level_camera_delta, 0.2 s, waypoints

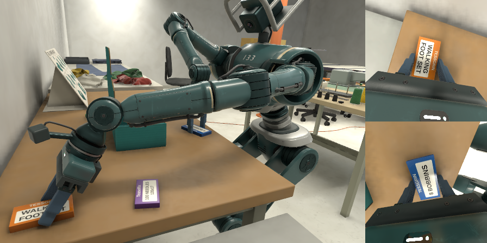R 66 305 848, 1 100 0, 74 0 68, 56. L -241 303 370, -50 83 -25, -45 1 90, 55. Base. Camera 319, 1 31 95, 100 -4 0

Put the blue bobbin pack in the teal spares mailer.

R500500500500500500489 L500500500500500500489 B500500500
